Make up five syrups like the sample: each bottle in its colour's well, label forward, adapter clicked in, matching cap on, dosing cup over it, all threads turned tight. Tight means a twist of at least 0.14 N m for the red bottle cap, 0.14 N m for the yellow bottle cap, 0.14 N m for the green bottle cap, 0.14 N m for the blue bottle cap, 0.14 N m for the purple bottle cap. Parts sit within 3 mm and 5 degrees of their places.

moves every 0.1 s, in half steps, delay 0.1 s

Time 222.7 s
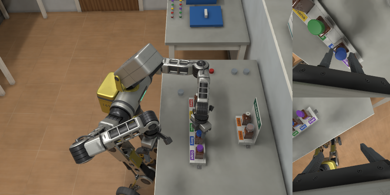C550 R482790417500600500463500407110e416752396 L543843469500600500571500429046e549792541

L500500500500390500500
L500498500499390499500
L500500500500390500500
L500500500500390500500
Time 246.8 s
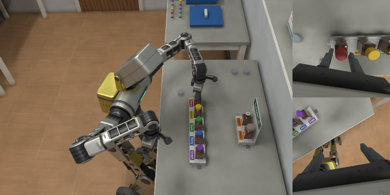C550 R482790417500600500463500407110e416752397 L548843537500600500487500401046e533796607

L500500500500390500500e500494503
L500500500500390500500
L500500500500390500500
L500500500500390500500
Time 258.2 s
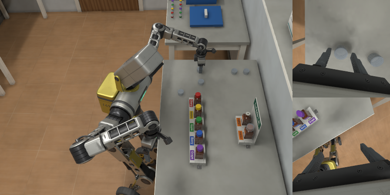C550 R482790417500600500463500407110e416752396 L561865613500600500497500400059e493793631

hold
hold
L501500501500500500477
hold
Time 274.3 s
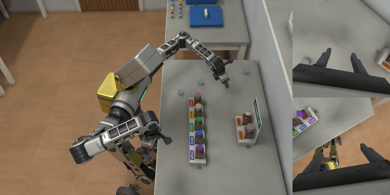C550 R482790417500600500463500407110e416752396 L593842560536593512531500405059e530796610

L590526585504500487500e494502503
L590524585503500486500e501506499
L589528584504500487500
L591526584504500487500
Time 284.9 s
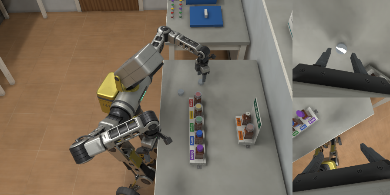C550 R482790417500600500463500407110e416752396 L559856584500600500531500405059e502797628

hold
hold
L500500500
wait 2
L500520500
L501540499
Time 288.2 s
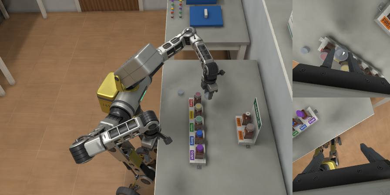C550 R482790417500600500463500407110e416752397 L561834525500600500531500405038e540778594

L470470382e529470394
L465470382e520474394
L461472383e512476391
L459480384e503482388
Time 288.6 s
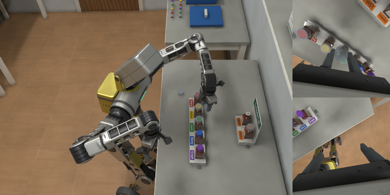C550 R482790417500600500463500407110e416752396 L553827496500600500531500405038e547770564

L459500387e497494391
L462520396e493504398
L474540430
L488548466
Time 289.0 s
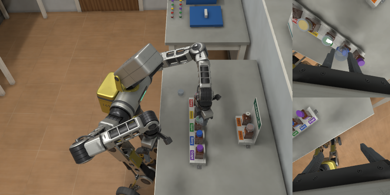C550 R482790417500600500463500407110e416752396 L545828473500600500531500405038e546770544

L497534492
hold
hold
hold
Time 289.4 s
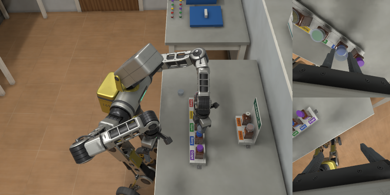C550 R482790417500600500463500407110e416752396 L544834471500600500531500405038e546772542

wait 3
L499502499
L497506497
L496510496
L494510494
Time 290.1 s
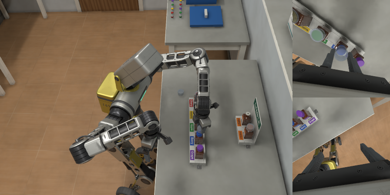C550 R482790417500600500463500407110e416752396 L544834470500600500531500405038e546772542

L496508496
L497508497
L499510499
L500510500
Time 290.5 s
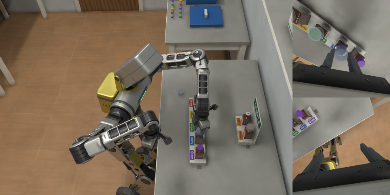C550 R482790417500600500463500407110e416752396 L543836469500600500531500405038e546773541

L500510500
L500512500
L500514500
L500512500
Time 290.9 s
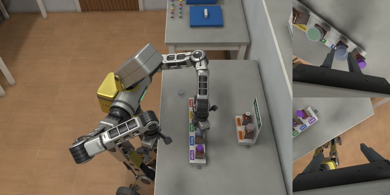C550 R482790417500600500463500407110e416752396 L543839469500600500531500405038e547775541

L500510500
L500510500
L500512500
L500512500
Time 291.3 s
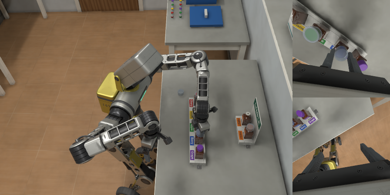C550 R482790417500600500463500407110e416752396 L543841469500600500531500405038e547776541

L500508500
hold
L500502500500500500515
hold
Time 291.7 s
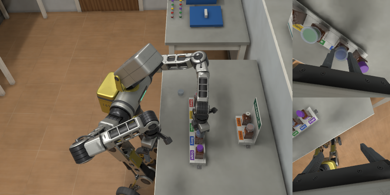C550 R482790417500600500463500407110e416752396 L543842469500600500531500405038e547776541

hold
hold
hold
hold
L497470503
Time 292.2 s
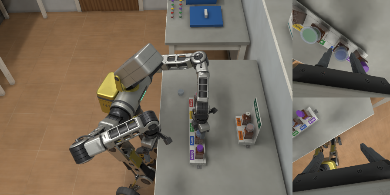C550 R482790417500600500463500407110e416752396 L543842469500600500531500405053e547776541

L493446513
L476452550499504504500
L458476588499508507506
L450502608497510509500e505494603
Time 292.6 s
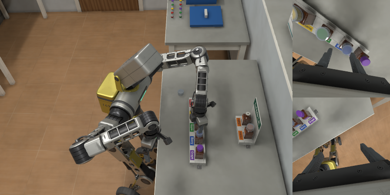C550 R482790417500600500463500407110e416752396 L538834479498600499529500404059e548772551

L447520611497512511500
L452530612499514513500
L459534616499514513500
L467536619499514516500
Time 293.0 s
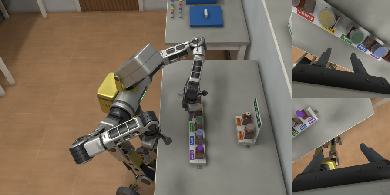C550 R482790417500600500463500407110e416752396 L528839503490599497519499402059e547776575

L474536620499516516500
L481536622500516514500e448538625
L487536622500516514500e432538621
L493534622500514514500e418542613
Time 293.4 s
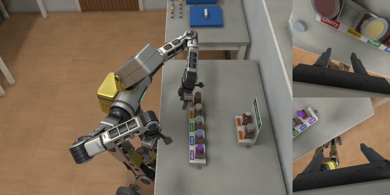C550 R482790417500600500463500407110e416752396 L524846529479598498508499400059e536785602

L494534623502514513500e406546604
L498534622502512510500e396540592
L501532616502510510500
L505526595501508507500
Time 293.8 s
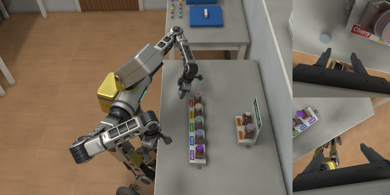C550 R482790418500600500463500407110e416752396 L523853554471596499500499400059e514793622

L504520571501506504500
L502510538
L502504513
hold
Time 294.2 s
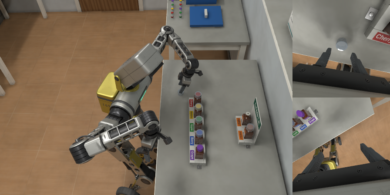C550 R482790418500600500463500407110e416752396 L524856564469595500497499400059e506796626

hold
hold
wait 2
L501520501
L501538501
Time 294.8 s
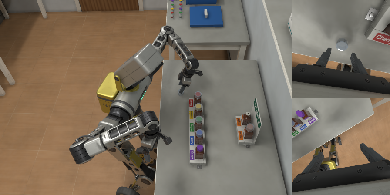C550 R482790417500600500463500407110e416752396 L524856564469595501497500400059e506796626

L500544500
L500538500
L500524500
hold
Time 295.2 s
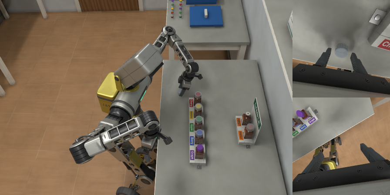C550 R482790417500600500463500407110e416752396 L524865564469595501497500400059e508796626

hold
L500498500500500500477
hold
L500500500
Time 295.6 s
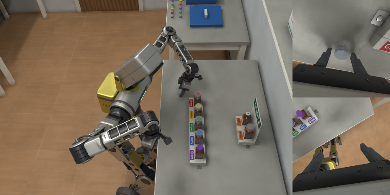C550 R482790417500600500463500407110e416752396 L524865564469595501497500400045e508796626

hold
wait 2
L500472497
L501440487
L498422459
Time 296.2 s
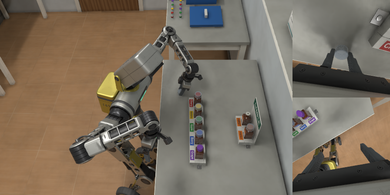C550 R482790417500600500463500407110e416752396 L524863564469595501497500400038e508796626

L498420428
L496434401e594462441
L495450388e605452418
L495464380
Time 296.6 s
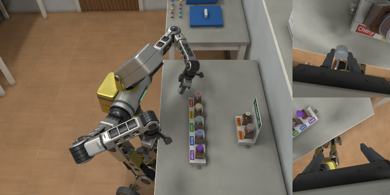C550 R482790418500600500463500407110e416752396 L523847550470595501497500400038e520791619

L496474376
L500478374
L503478374e565468376
L509478374e550470375
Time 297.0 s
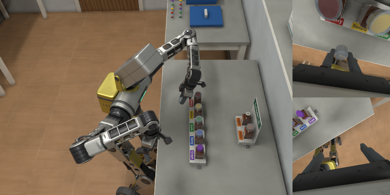C550 R482790417500600500463500407110e416752397 L523840521469595502497501400038e543780588

L516478375e535476375
L523478374e524482378
L527480375
L533480378
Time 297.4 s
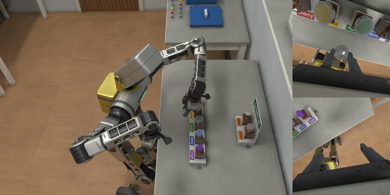C550 R482790417500600500463500407110e416752397 L526836498469595502497501400038e548777569

L540480379
L544480381
L545482382
L544490392
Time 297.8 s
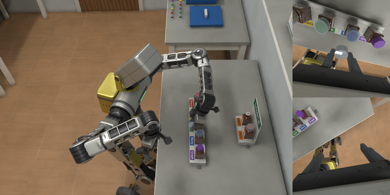C550 R482790417500600500463500407110e416752397 L534830469469595501497500400038e546777537

L541496403
L533508420
L525526443
L515530467
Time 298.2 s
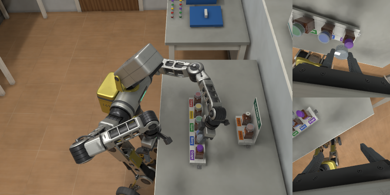C550 R482790417500600500463500407110e416752397 L541830450468595501497500400038e538781517

L510518487
hold
hold
L500502500
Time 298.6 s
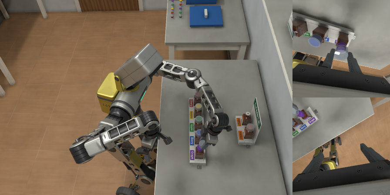C550 R482790417500600500463500407110e416752397 L543833447469595501497500400038e537783515

hold
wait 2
L499502501
L494504500
L492506500
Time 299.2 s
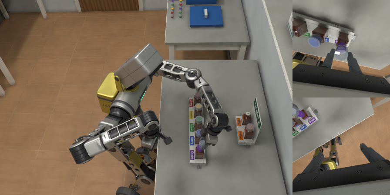C550 R482790417500600500463500407110e416752396 L542834447469595501497500400038e537783516

L490506499
L492508500
L492508500
L494510500
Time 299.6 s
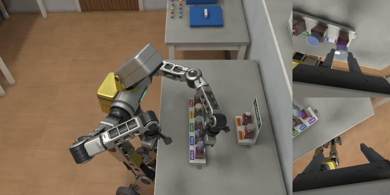C550 R482790417500600500463500407110e416752396 L540835447469595501497500400038e538783516

L497510500
L500512500
L500512500
L500512500
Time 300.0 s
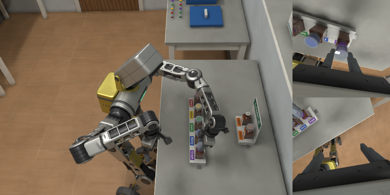C550 R482790417500600500463500407110e416752396 L540838447469595501497500400038e538785516

L500510500
L500510500
L500512500
L500512500
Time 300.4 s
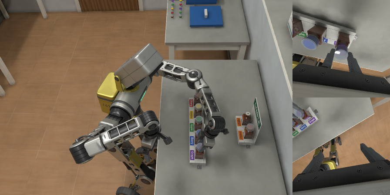C550 R482790417500600500463500407110e416752396 L540840447469595501497500400038e538786516

L500512500
L500510500
hold
L500502500500500500515
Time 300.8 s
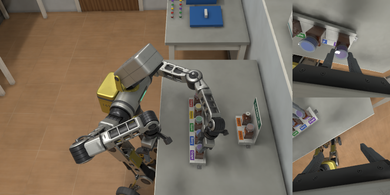C550 R482790417500600500463500407110e416752397 L540842447469595501497500400038e538787516

hold
hold
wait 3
L500472500
L494444503500500497500e497460506
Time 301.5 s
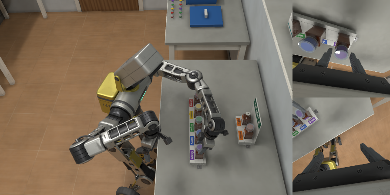C550 R482790417500600500463500407110e416752397 L540842447469595501497500400053e538786517

L469426514500500486500
L441422526500500475500
L425424533500500466500
L424432535500500466500
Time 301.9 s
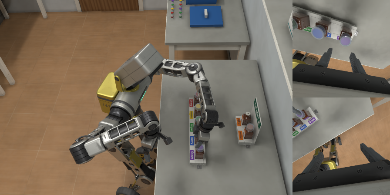C550 R482790417500600500463500407110e416752396 L532826451482598500497500400053e538770524

L437448528500500472500
L455466520500500483500
L475482512
hold
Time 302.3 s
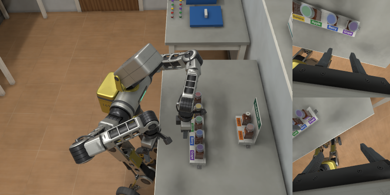C550 R482790417500600500463500407110e416752396 L520816456500600500497500400053e535760527

hold
L500502500500500500500
hold
hold
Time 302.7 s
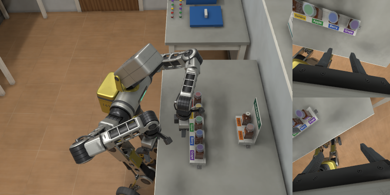C550 R482790417500600500463500407110e416752396 L519816457500600500497500400053e535759527

hold
hold
hold
hold
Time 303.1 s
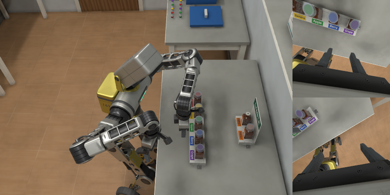C550 R482790417500600500463500407110e416752396 L519816457500600500497500400053e535759527

hold
hold
hold
hold
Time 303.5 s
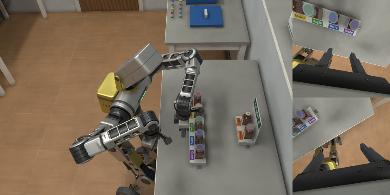C550 R482790417500600500463500407110e416752396 L519816457500600500497500400053e535759527

done
